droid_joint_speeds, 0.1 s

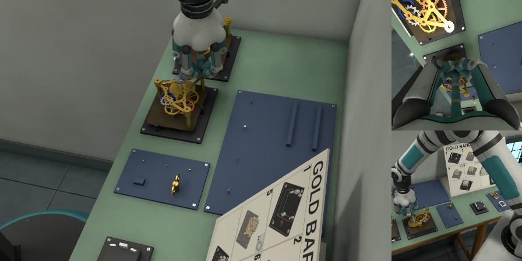R joints -3 39 103 1 37 107, 593 35 81, 0 1 -100, -24 -97 -1, 9, tips 0 -12 145, 8 -6 143, 8 10 143, -10 9 143, -13 -5 143. Torso joints 768. Base. Camera 421 -608 711, 14 61 -78, 95 -30 -6

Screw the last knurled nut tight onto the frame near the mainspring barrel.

[-0.01, -0.03, 0.05, -0.04, -0.09, 1.95, 0.96, 0.000, 0.000, 0.000, 0.008, 0.015, 0.000, -0.001, -0.013, 0.000, -0.011, -0.009, 0.002, 0.000, 0.000, 0.000, 0.000, 0.000, 0.000, 0.00]
